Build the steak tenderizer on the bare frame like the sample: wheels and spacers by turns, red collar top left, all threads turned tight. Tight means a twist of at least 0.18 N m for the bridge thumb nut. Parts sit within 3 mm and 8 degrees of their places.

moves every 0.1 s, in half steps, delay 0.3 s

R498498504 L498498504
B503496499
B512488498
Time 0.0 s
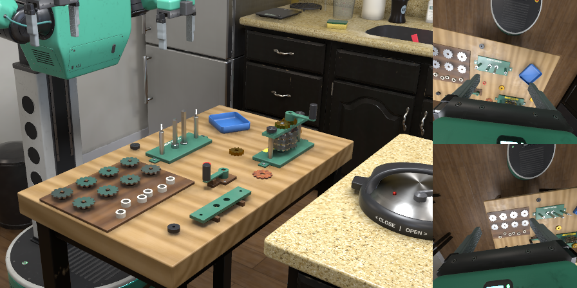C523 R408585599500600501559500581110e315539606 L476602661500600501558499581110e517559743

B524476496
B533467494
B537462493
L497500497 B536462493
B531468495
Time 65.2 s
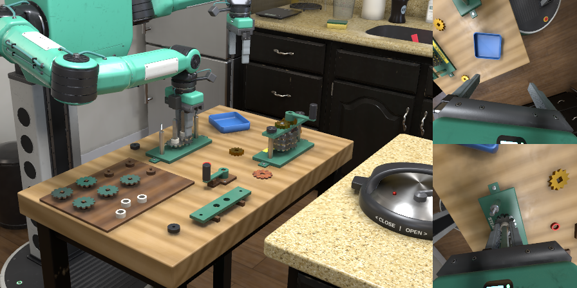C523 R481663644500600500571500430021e423599572 L521625711500600499469501595110e520581803

hold
R496490498
R496474498
R498452499
R498432499
R494426498500498500530
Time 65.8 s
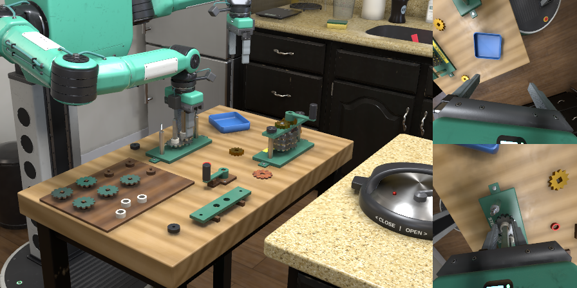C523 R481663644500600500571500430031e423599572 L521625711500600499469500595110e520581803

R492438494
R486452477499492502500
R475466452497482501500
R462478430498472499500
R453488411501466498500e415490449
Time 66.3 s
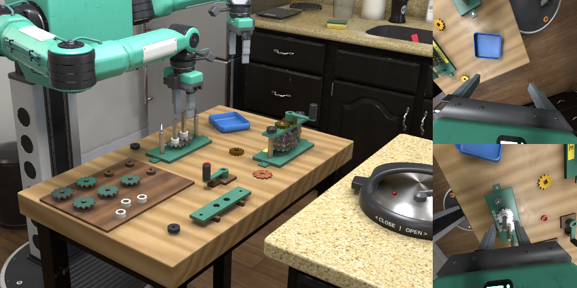C523 R481647644500600501572500430052e422591571 L521625711500600499469501595110e520581803

R450498403500464500500
R448506402500464500500
R451512405499464502500
R451516405499464502500
R451520405498464499500
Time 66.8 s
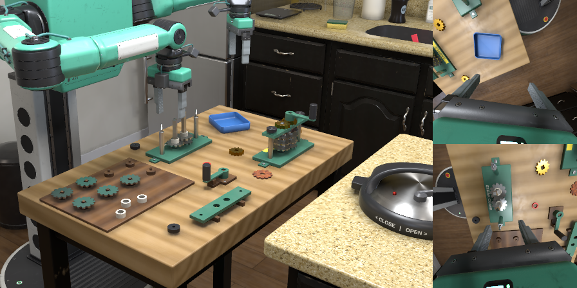C523 R472642625501600500587500450061e404588560 L521625711500600499469500595110e520581803

R451524405498464499500
R452530408498464499500e413510485
R453536411500466500500e421508491
R461540423500470500500
R470544442499478502500
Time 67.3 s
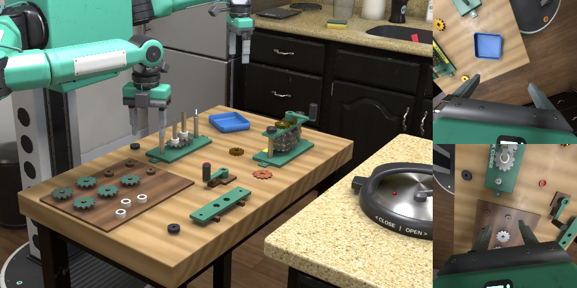C523 R459647600500600500598500481061e379592552 L521625711500600499469501595110e520581803

R482538466497486501500
R491530485
R498516499
R499510502
hold
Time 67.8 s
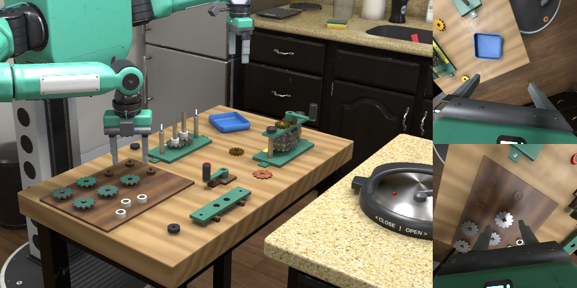C523 R450658582500600500600500505061e363595550 L521625711500600499469500595110e520581803

R497502501
hold
hold
hold
R497508501
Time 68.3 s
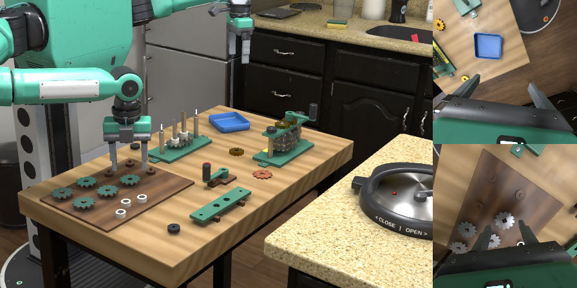C523 R450661581500600500600500505061e363596550 L521625711500600499469500595110e520581803

R497520501
R497530501501502498500
R497532501
R497526501
R500516500
R500506500500500500500
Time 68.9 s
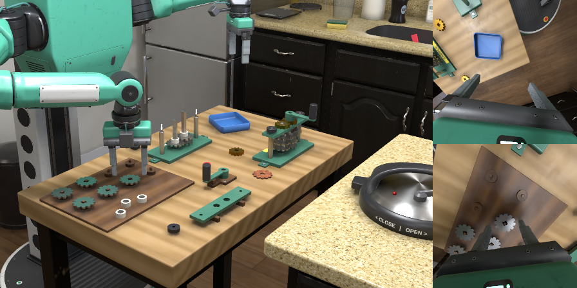C523 R450665582500600500600500505061e363598550 L521625711500600499469500595110e520581803

hold
hold
R497498501500500500483
hold
hold
hold
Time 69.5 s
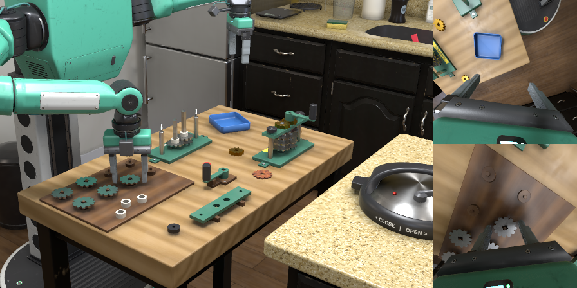C523 R450669582500600500600500504061e363600550 L521625711500600499469500595110e520581803

hold
R499498502500500500492
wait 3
R498484499
R498468504
R505450519500506500500
R514440539500514500500
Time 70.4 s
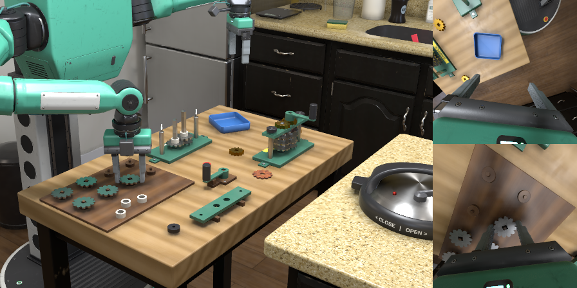C523 R450669582500600500600500504049e363600550 L521625711500600499469500595110e520581803

R525438558500520500500
R532438574500526500500e566474504 Le502500494
R537444583500530500500e580476510
R538448585500532500500e583476513 Le501496498
R538454590502532501500e584480516
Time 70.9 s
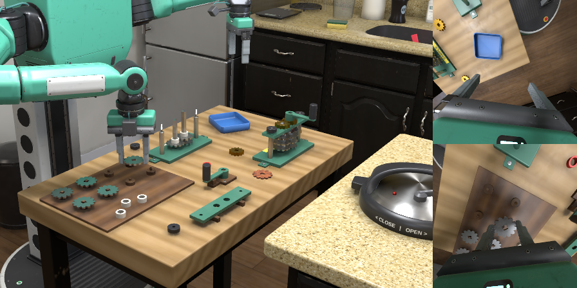C523 R453657589500600500600500496049e368596550 L521625711500600500469500595110e520581803

R539458592503534499500e589480525 Le502502494
R539462592501534498500
R539468592500534500500
R539476592502534501500
R537488587502532501500
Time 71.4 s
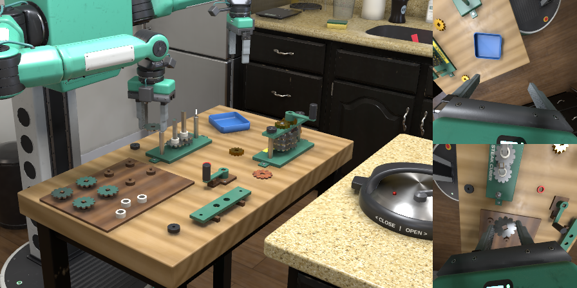C523 R464644611500600500594500467049e390589554 L521625711500600499469501595110e520581803

R528504566501524498500
R517516542501516498500
R507522520
R500518506
R497512501
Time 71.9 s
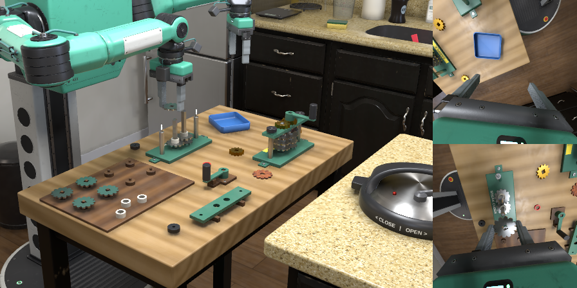C523 R474640634500600500582500442049e412587564 L521625711500600499469501595110e520581803

R496506498
R498502499500502500500
hold
hold
hold
